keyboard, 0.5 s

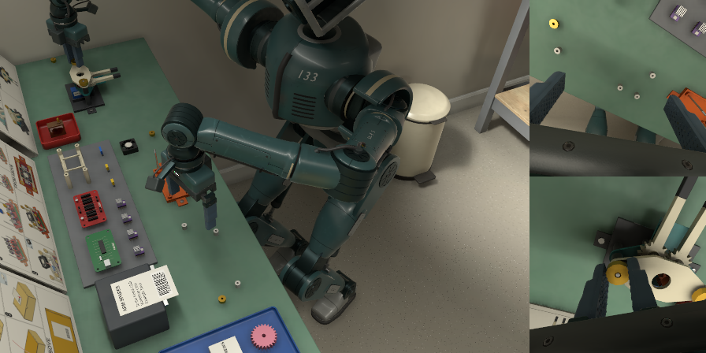R -520 931 1345, -1 100 0, 84 0 -55, 22. L -130 848 737, 0 100 0, -66 0 75, 110. Base. Camera 1839, 1 72 69, 100 -2 0

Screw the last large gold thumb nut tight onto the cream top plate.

R> z15
